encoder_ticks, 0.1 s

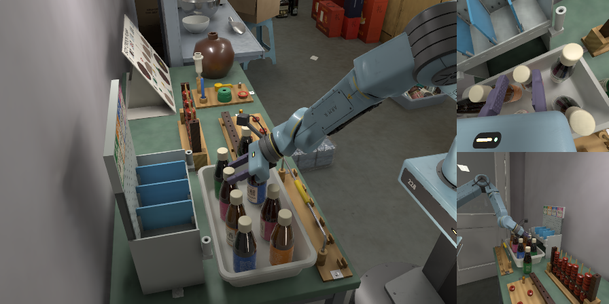R joints -23 51 -44 120 147 49 33, 646 -111 167, 81 -20 -55, -24 -97 0, 42. Torso joints 574. Base. Camera 781 545 726, -15 -78 -61, -98 20 -2
1784,2626,1544,3417,3724,2604,2423,42,574,0,0,2048

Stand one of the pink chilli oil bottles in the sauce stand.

1789,2638,1549,3401,3727,2601,2428,42,574,0,0,2048
